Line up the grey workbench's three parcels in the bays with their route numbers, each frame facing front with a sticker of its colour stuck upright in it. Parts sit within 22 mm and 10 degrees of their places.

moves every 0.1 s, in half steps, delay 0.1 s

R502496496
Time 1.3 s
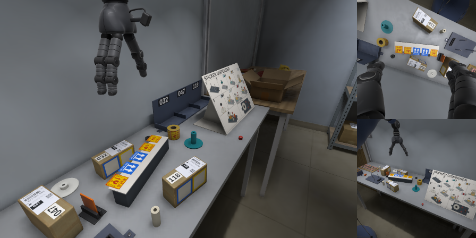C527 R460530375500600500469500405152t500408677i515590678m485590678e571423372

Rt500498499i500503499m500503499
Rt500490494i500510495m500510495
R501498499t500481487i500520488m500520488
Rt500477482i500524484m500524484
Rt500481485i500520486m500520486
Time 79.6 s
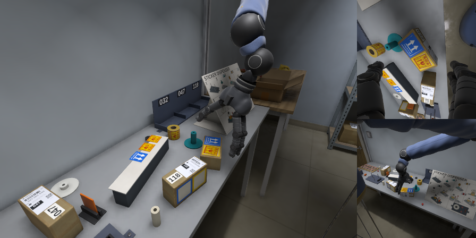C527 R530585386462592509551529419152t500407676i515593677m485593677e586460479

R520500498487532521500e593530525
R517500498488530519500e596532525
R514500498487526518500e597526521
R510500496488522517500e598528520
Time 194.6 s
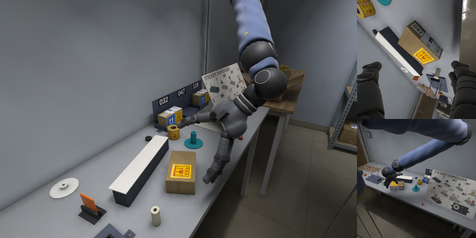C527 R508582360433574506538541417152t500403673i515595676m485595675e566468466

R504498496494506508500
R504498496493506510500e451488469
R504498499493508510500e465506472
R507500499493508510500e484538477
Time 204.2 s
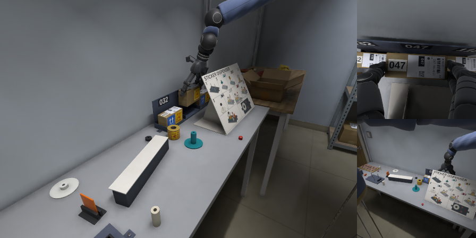C527 R514577494471593524559498581142t500417678i515581679m485581678e636447490

R489536505
R489536505
R494532503
R497528500
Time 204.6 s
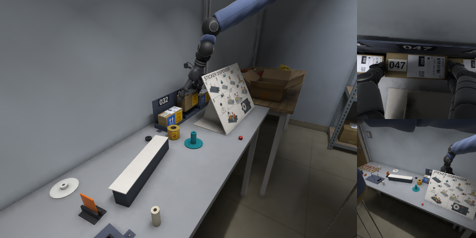C527 R512586496472593523559498581142t500417678i515581679m485581678e632451490

R499524499
R502522496
R501518499
R501512499
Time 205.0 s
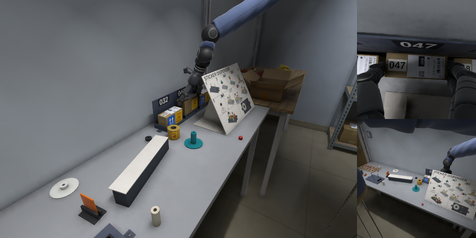C527 R511592496471593523559498581142t500417678i515581679m485581678e629453489

R501504499
R502498496
hold
hold
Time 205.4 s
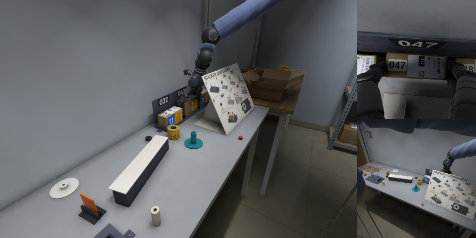C527 R511594496471593523559498581142t500417678i515581679m485581678e629454489

R500496497
Rt500511502m500487503
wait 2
Rt500510503i500491502m500489503
R502498496t500504501i500497501m500496501
Rt500499500i500501500m500501500
Rt500498500i500502500m500502500
Rt500497500i500503500m500503500
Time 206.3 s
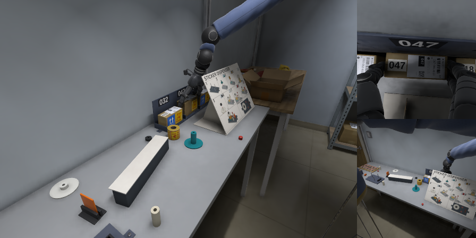C527 R511594496471593523559498581144t500416677i515583679m485582678e628454489

Rt500496500i500504500m500504500
R503486497
R504472496i500501500
R506464494t500499500m500501500
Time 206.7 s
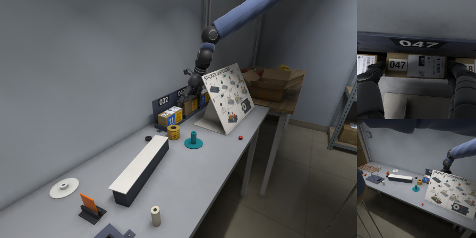C527 R511592496471593524559498581152t500411677i515587679m485587678e629454489

R509460495i500501500
R510446490
R512430489
R512422489
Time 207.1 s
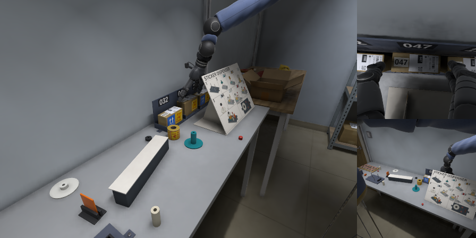C527 R513582495471593524559498581152t500410677i515588679m485588678e633451490

R512424489
R510440490
R506458492
R504478496
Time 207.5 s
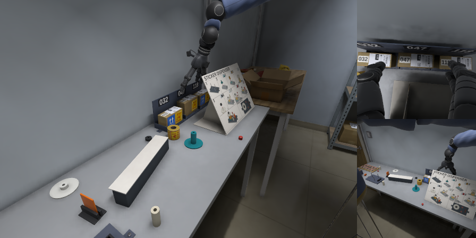C527 R515568493471593524559498581152t500410677i515588679m485588678e639446490

hold
R500496497
hold
hold
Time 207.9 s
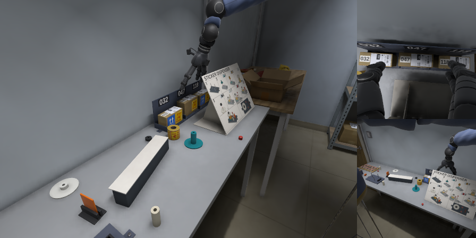C527 R515567493471593523559498581152t500410677i515588679m485588678e640446490

hold
hold
hold
hold
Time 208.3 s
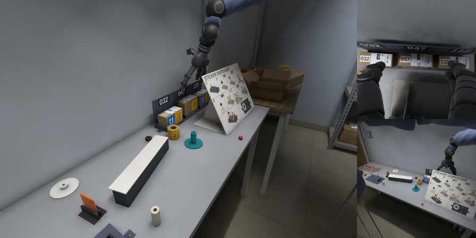C527 R515567493471593524559498581152t500410677i515588679m485588678e640446490

hold
hold
hold
hold
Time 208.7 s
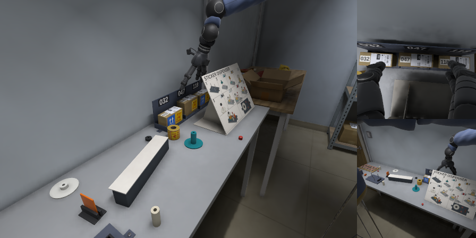C527 R515567493471593524559498581152t500410677i515588679m485588678e640446490

done
